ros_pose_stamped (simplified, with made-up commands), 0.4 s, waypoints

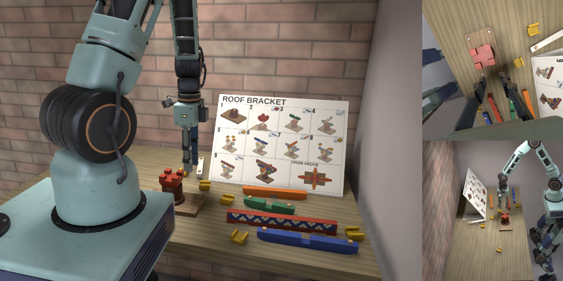R 438 -29 150, 0 0 -100, 100 -5 0, 39. Base. Camera -363 -284 524, 91 22 -35, 24 -97 0
pose: {position: {x: 0.4383, y: -0.0293, z: 0.1496}, orientation: {x: 0.726, y: 0.687, z: -0.001, w: 0.002}}
gripper: {position: 0.0386}
base: {forward: 0.0000, left: 0.0000, turn_left: 0.000}

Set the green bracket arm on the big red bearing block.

pose: {position: {x: 0.4607, y: -0.1836, z: 0.1234}, orientation: {x: 0.754, y: 0.657, z: 0.001, w: -0.004}}
base: {forward: -0.0001, left: -0.0001, turn_left: 0.000}
